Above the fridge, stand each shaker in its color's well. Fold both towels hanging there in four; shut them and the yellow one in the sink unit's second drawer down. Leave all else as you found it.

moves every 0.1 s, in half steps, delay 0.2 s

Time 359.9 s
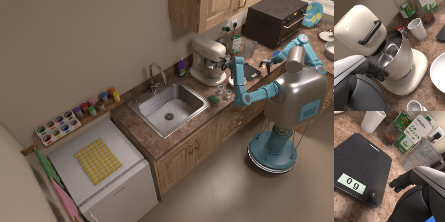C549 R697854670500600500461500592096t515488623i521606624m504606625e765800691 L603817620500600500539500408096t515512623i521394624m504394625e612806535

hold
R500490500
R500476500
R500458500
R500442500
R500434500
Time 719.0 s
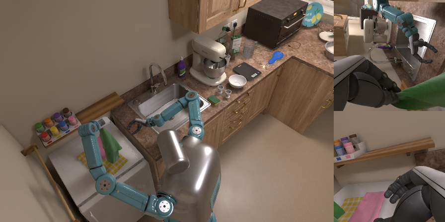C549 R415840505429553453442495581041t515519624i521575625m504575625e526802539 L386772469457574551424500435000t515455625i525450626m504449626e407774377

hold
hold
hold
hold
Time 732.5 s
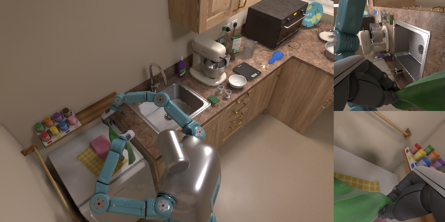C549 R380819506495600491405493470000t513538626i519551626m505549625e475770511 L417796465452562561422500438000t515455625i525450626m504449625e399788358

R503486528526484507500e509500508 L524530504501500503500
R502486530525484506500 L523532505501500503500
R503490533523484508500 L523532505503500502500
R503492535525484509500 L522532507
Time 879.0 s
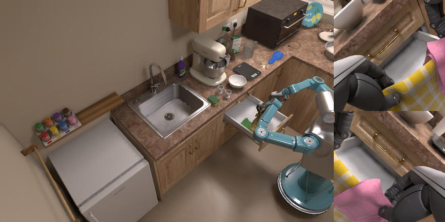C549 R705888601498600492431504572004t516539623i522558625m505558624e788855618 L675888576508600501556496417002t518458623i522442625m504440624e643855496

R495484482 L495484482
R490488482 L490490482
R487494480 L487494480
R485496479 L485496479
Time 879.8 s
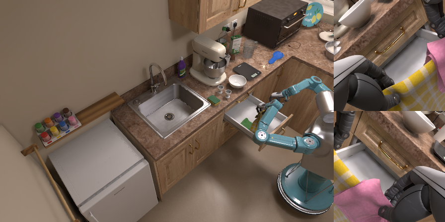C549 R701883593498600492430504572004t516539623i522558625m505558624e781851616 L671883568509600501556496417002t518458623i522442625m504440624e640853488

R491498487 L490498489
R495498492 L494500494
L498500496
hold
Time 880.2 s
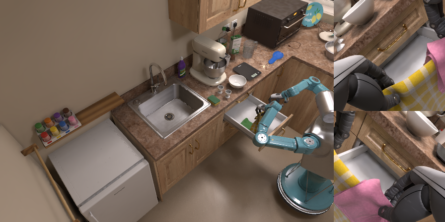C549 R699882589498600492430504572004t516539623i522558625m505558624e777851614 L669883564509600501556496417002t518458623i522442625m504440624e640853484

hold
hold
hold
hold
hold
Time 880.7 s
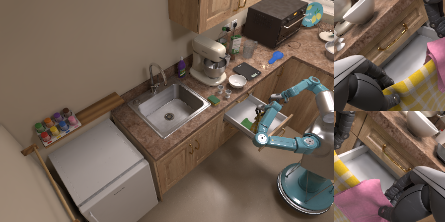C549 R699882589498600492430504572004t516539623i522558625m505558624e777851614 L668883564509600500556495417002t518458623i522442625m504440624e639854484

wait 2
R496504502 L498504503
R494510506 L494510506
R491518511 L491518511
R489524514 L489522514
R487526516 L487524516
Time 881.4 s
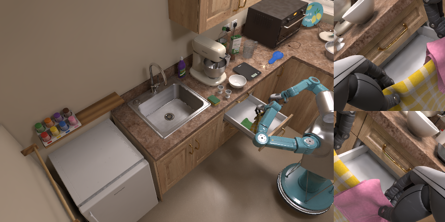C549 R698883589498600492430504572004t516539623i522558625m505558624e777851614 L668884564509600500556495417002t517458623i522442625m504440624e639854484

R487526516499500502500e503508502 L487526516
R487526516 L487526516
R487524516 L487526516
R487524516 L486524517e501506503
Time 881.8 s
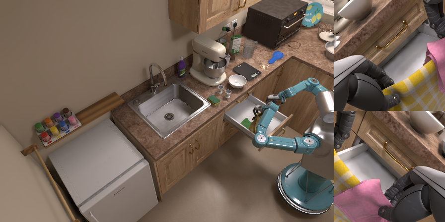C549 R695889592498600491430505572004t516539623i522558625m505558624e777854614 L665889568509600500556495417002t517458623i522442625m504440624e640857485

R488526518 L488524518
R488526518 L488524518
R488526518 L489526517
R487524516 L489524517
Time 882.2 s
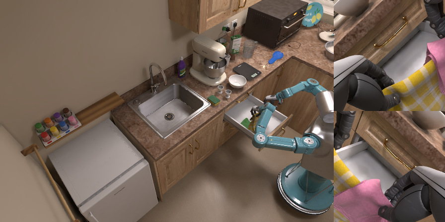C549 R693894596497600491430504572004t516539623i522558625m505558624e777857614 L663894571509600500556495417002t517458623i522442625m504440624e640859486

R489524517 L488524518
R488524518 L488524518
R488524518 L488524518
R488524518 L487524516
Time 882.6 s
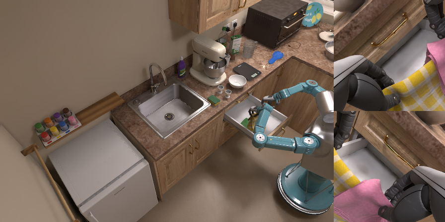C549 R690900600497600491430504572004t516539623i522558625m505558624e777860614 L660899575509600500556495417002t517458623i522442625m504440624e640861488

R489524517 L487524516
R489524517 L488526518
R488524518 L488524518
R489522517 L489522517
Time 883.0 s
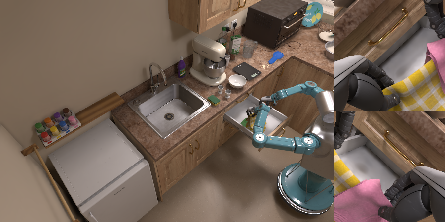C549 R688905604497600491430505572004t516539623i522558625m505558624e776863613 L657905579509600500556495417002t518458623i522442625m504440624e641864490

R491520513 L491518513
R493514510 L495514508
R496508507 L494508506
hold
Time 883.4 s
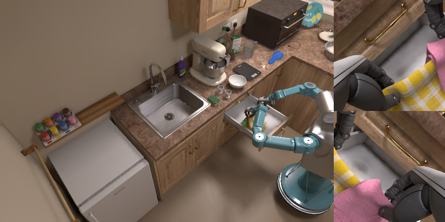C549 R685910607497600491430505572004t516539623i522558625m505558624e775865613 L655910583509600500556495417002t517458623i522442625m504440624e642866492

hold
R500500500 L500500500
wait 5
R497502505502500501500 L497500505502500501500
R493502510505500503500 L493502510503500502500
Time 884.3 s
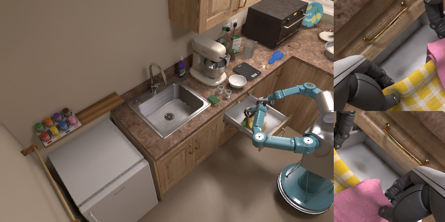C549 R685911608497600491430504572004t516539623i522558625m505558624e775866612 L655911583509600500556495417002t518458623i522442625m504440624e642867493

R487504516507500504500 L489506517507502504500
R484506521507502507500e497498498 L484506521507500507500
R483508522509502508500 L483506522509500508500
R484506525509500508500 L485508524509500508500
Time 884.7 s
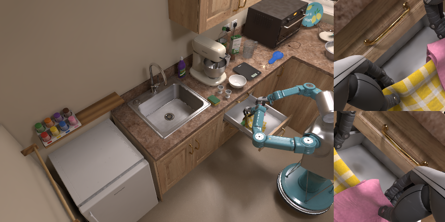C549 R683912611495600495430500572004t516539623i522558625m505558624e775866612 L653911586506600504556500417002t518458623i522442625m504440624e643868493

R484508525508500505500 L485510524510500507500e501504506
R484508525508500505500 L482508524510500507500m501506498
R483510522509500508500 L483508522507500507500
R486512522509500508500 L486512522507500507500
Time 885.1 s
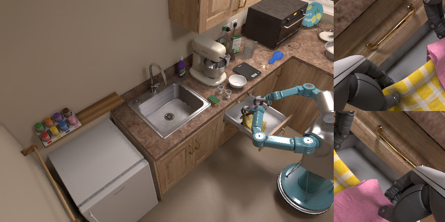C549 R679913616490599501431492572004t516540623i522559625m505558625e774867612 L649913592501599510556508418002t518458623i522442625m504440624e644869495

R486514522507500507500 L486516522508500505500
R486514522507500504500 L486518522508500505500
R488520518505500503500 L488520518
R490524515 L490522515
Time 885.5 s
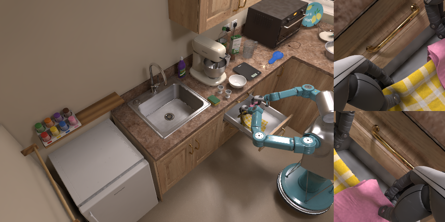C549 R676916621485599507432485571004t516540623i522559625m505558625e773869611 L646916597497599516555515418002t518458623i522442625m504440625e645871497

R492526512498500499500 L492526512498500499500
R495528508497500498500 L495528508
R496526507497500498500 L496526507497500498500
R498524506 L497522508497500498500
